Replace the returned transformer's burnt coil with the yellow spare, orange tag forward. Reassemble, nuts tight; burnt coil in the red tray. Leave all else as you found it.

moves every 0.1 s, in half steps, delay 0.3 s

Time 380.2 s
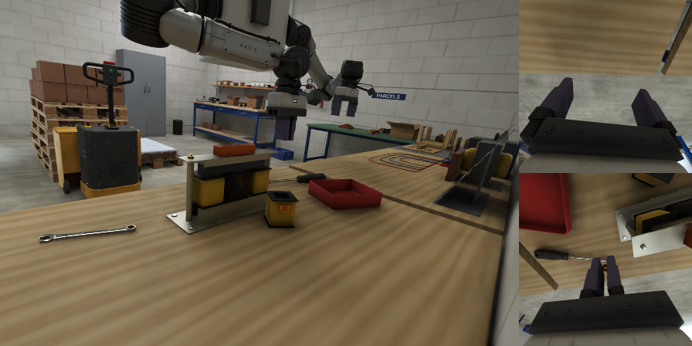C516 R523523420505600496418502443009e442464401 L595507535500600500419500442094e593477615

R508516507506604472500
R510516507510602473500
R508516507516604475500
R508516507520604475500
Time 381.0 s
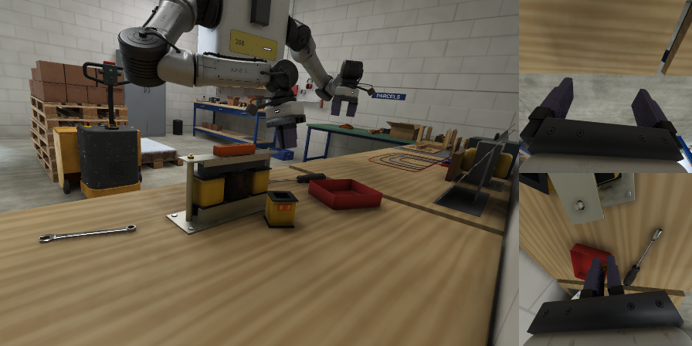C516 R527529423523596483444527578009e437484412 L595507535500600500419500442094e593477615

R501520508528604496500
R500520506528604500500
R502518506526604504500
R500520506524604506500e529536544
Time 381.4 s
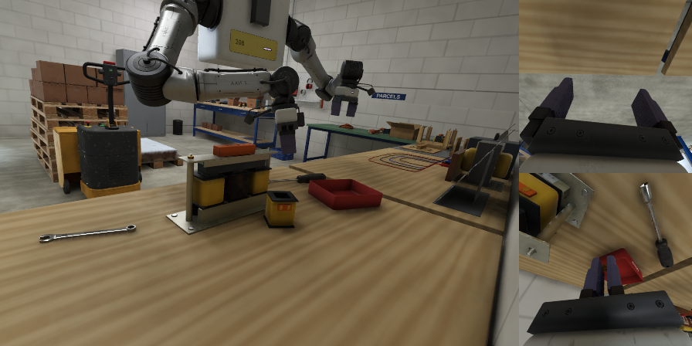C516 R528533424520597485516512598009e437495421 L595507535500600500419500442094e593477615

R500520506519604509500
R500520504515604509500
R502528506511596509500
R501540508508582507500
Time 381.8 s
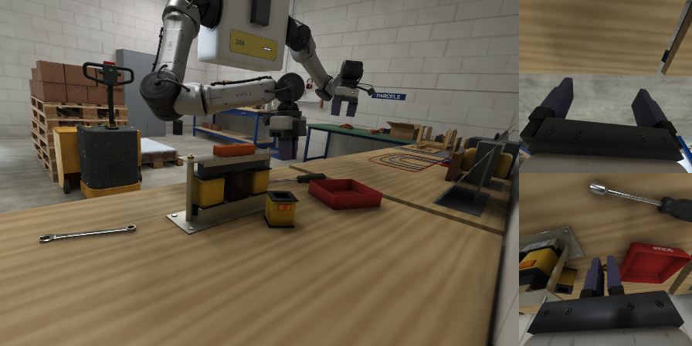C516 R528537426510599493579496561009e442504431 L595507535500600500419500442094e593477615

R502564506504550504500
R504584504
R502580504
R502558502
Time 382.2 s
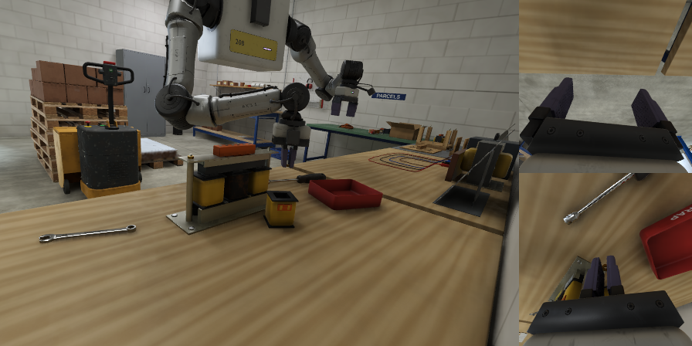C516 R528543427501600500600499497009e448511442 L595507535500600500419500442094e593477615

R500534500
R500520500500500500517
hold
hold
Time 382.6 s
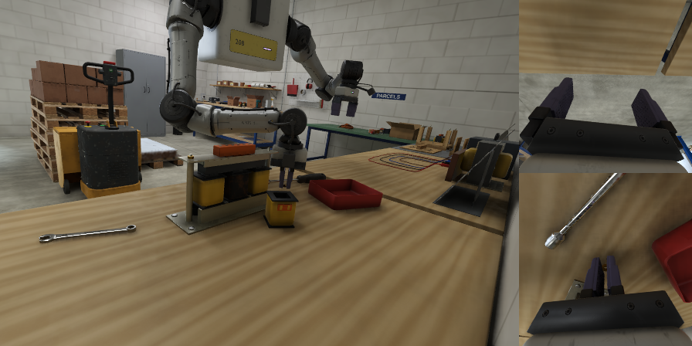C516 R528557428500600500599500488009e449513447 L595507535500600500419500442094e593477615

hold
hold
hold
hold
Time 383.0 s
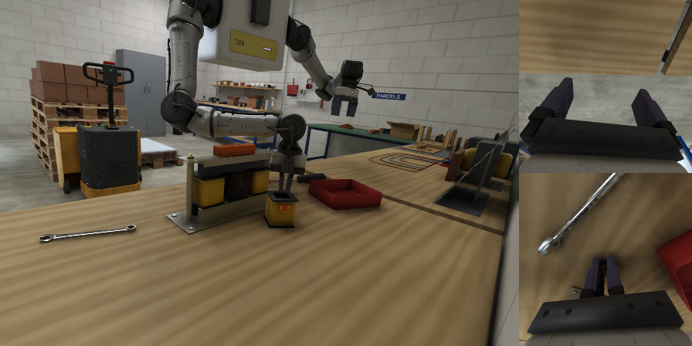C516 R528561428500600500599500488009e449514447 L595507535500600500419500442094e593477615

hold
R500486498500502498500
R500468498498506498500e495496490
R498444498496514496500
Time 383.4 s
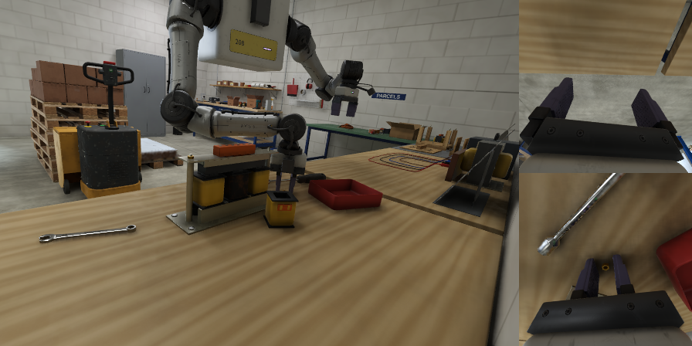C516 R528561428500600500599500488026e449514447 L595507535500600500419500442094e593477615

R498424494495520492500
R493408487493528485500
R485398479491532483500
R476394468489534481500
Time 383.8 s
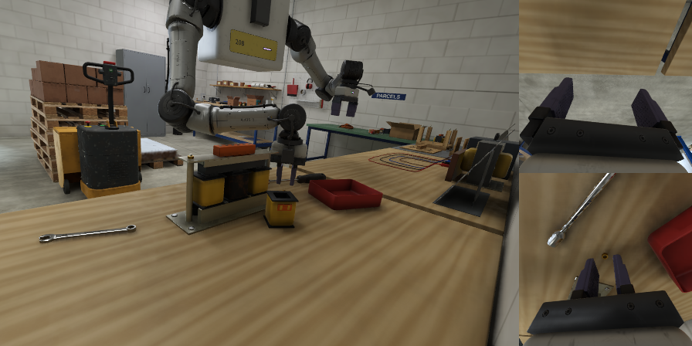C516 R528552427502600498598497482026e448513446 L595507535500600500419500442094e593477615

R471400460487534481500e473492486
R460410449489534483500
R448420440491534485500
R441434432493532489500
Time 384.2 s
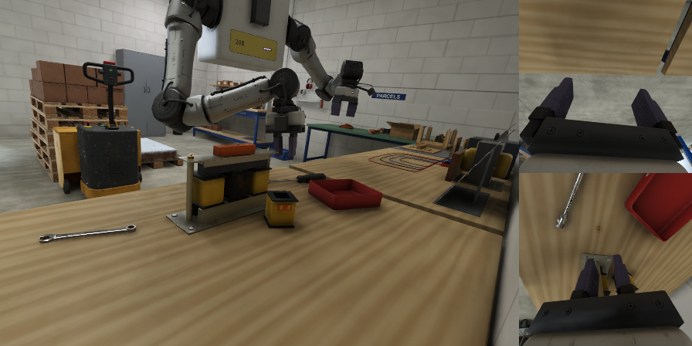C516 R525534423512599491592485464026e444513446 L595507535500600500419500442094e593477615

R435448425494532494500
R429462421500534498500e455474463
R425472420504534500500e438456443
R422480418508534505500e427438431
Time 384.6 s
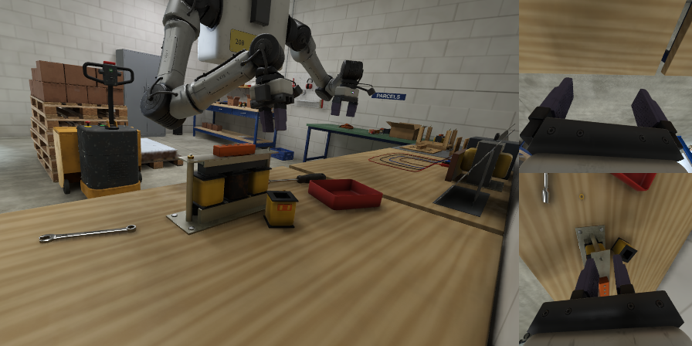C516 R514515410519596479577472442026e438511442 L595507535500600500419500442094e593477615

R422486418512532507500e427428431
R422494418517532509500e430424437
R421500420521534510500e436422445
R423512422522534508500e443424454
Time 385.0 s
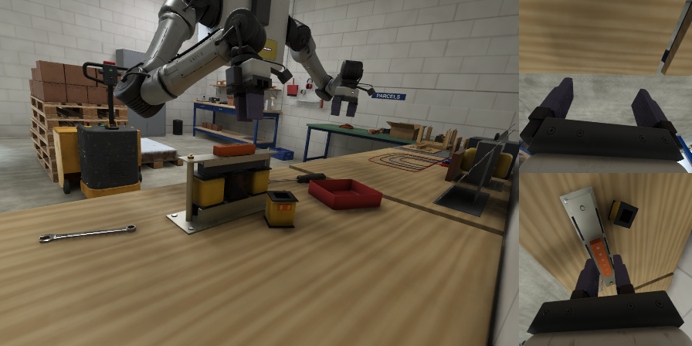C516 R498510393513597479561475424026e426503432 L594507535500600500419500442094e593477615

R427526427522534508500e458442469
R442546444518530505500e481476489
R463560463514526503500e498502502
R483556485508516503500
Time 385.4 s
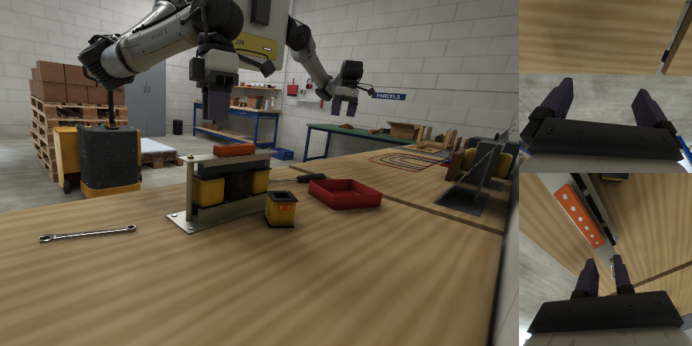C516 R482511376503600491541491409026e412487420 L595507534500600500419500442094e593477615

R496540496502508500500
R500520500
hold
R500500500
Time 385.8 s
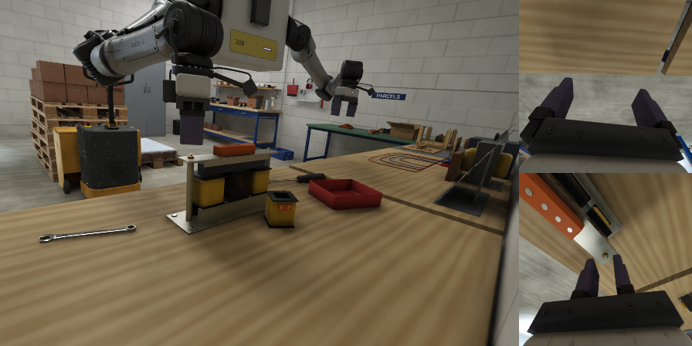C516 R474521370500600500527500404026e410485419 L595507535500600500419500442094e593477615

hold
hold
hold
R500510500
R500522500
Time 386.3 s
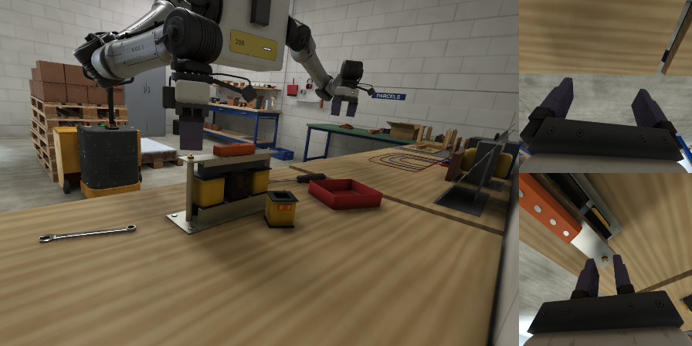C516 R475523370500600500526500403026e410486420 L595507535500600500419500442094e593477615

R500524502
R500518502500500502474
R500510500
R500504498500500500500
hold
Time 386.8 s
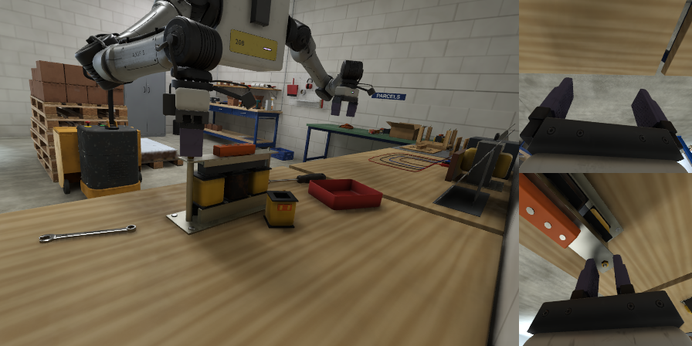C516 R475527370500600500526500403026e410487420 L595507535500600500419500442094e593477615

hold
hold
R500498500500492500500
R500498500500454500500
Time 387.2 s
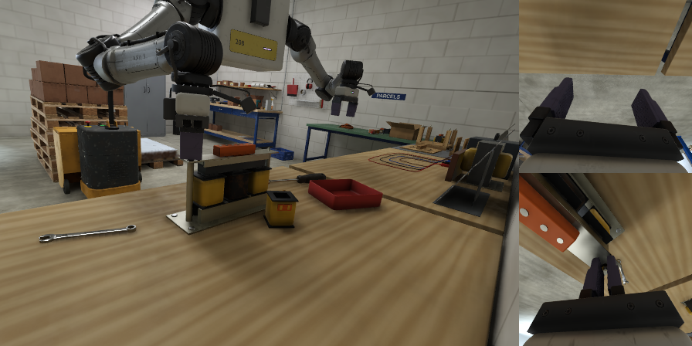C516 R475528370500600500526500403009e411487421 L595507535500600500419500442094e593477615

R500498500500414500500
R500498500500392500500
R500498500500386500500
R500498498500386500500
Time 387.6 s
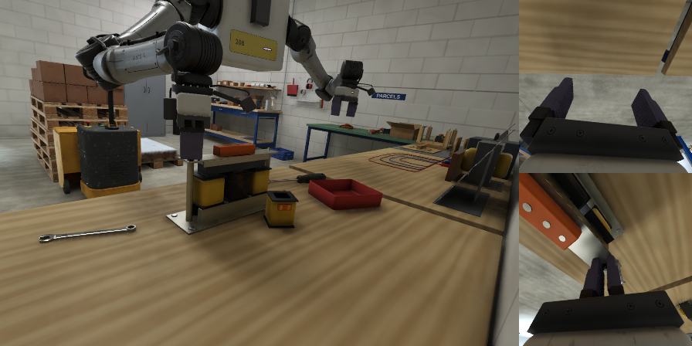C516 R475528370500600500538500408009e410486420 L595507535500600500419500442094e593477615

R500498498500386500500
R500498498500386500500
R500498498500388500500
R502498498500388500500
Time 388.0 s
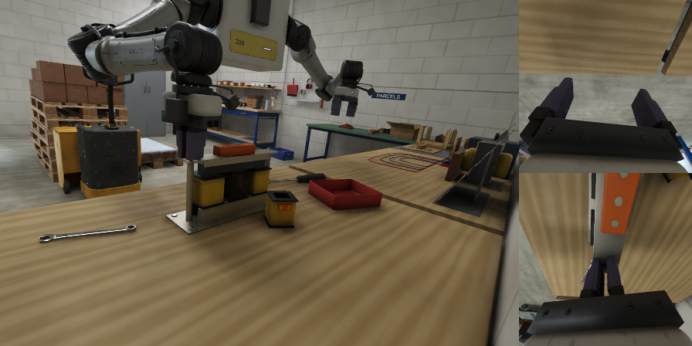C516 R474528370500600500593500463009e408481417 L595507535500600500419500442094e593477615

R502498498500386500500e493474487
R502498498500386500500
R502498498500388500500
R502498498500388500500
